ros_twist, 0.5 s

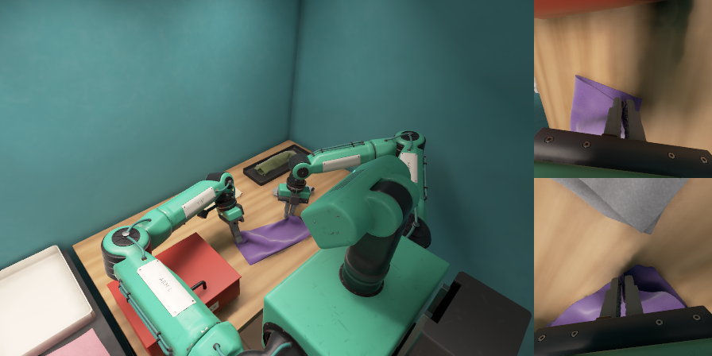R 473 -290 24, 0 17 -99, -67 -73 -13, 7. L 509 -74 24, -42 1 -91, 89 -19 -42, 6. Base. Camera -63 374 841, 56 -56 -61, -69 -72 3

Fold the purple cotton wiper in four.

right_twist: {linear: {x: 0.002, y: -0.007, z: 0.003}, angular: {x: 0.00, y: 0.00, z: -0.01}}
right_gripper: {position: 0.025}
left_twist: {linear: {x: 0.004, y: -0.001, z: 0.003}, angular: {x: 0.00, y: -0.01, z: 0.00}}
left_gripper: {position: 0.019}
cmd_vel: {linear: {x: 0.000, y: 0.000}, angular: {z: 0.000}}
